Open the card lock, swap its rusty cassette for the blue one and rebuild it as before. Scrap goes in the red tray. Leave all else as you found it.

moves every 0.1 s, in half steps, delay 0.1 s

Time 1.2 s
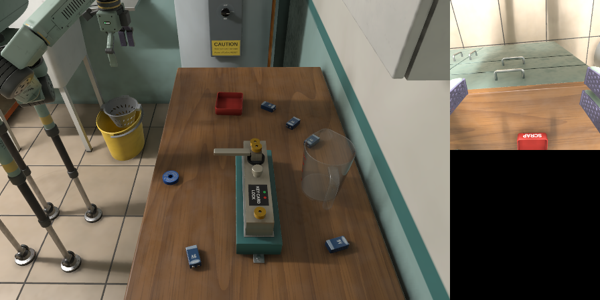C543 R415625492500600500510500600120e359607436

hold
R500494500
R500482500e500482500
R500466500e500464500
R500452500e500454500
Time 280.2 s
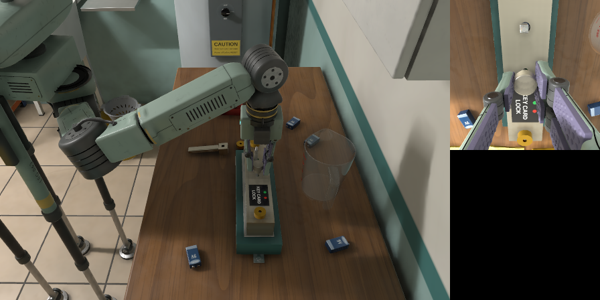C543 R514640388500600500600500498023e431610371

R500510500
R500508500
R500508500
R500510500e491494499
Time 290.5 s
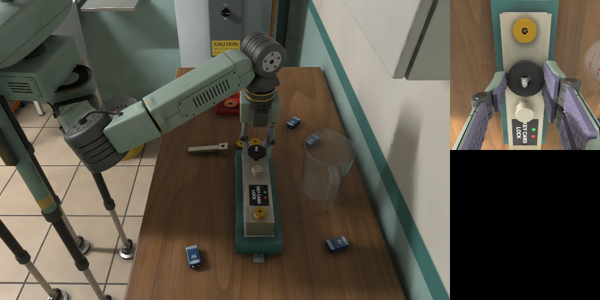C543 R514640402500600500600500499041e434608373

R500512500
R500512500
R500510500
R500510500
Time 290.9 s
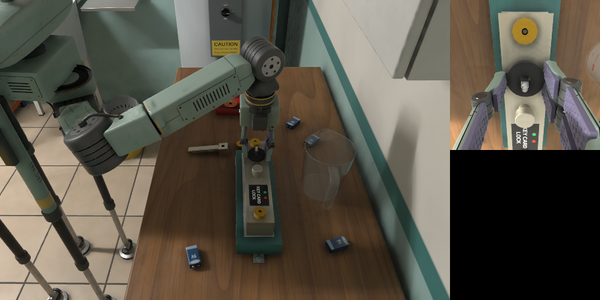C543 R514642402500600500600500499041e434609372

R500510500
R500512500
R500510500
R500506500
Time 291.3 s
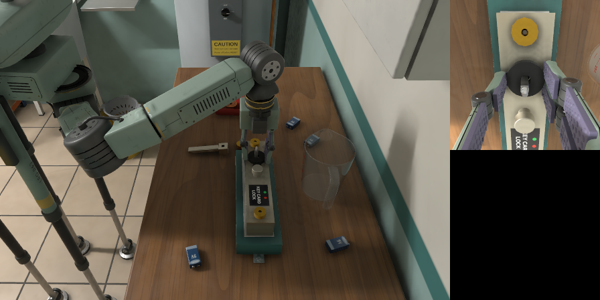C543 R514644402500600500600500499041e433610372

R500502500
hold
hold
R500500500500500500515
hold
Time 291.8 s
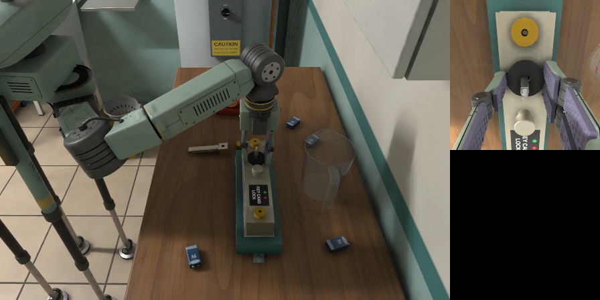C543 R514645402500600500600500499041e433611371

hold
hold
hold
hold
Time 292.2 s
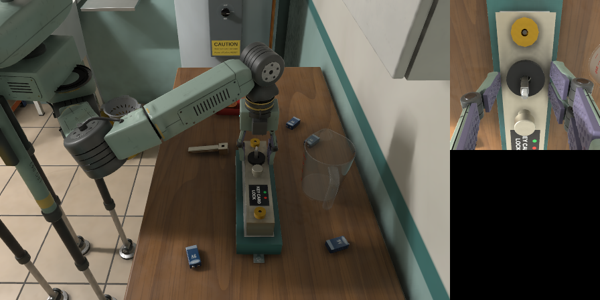C543 R514645402500600500600500499056e433611371

R500490500
R500472500
R501452502500496500500
R499440503500492500500
R488448516500474500484
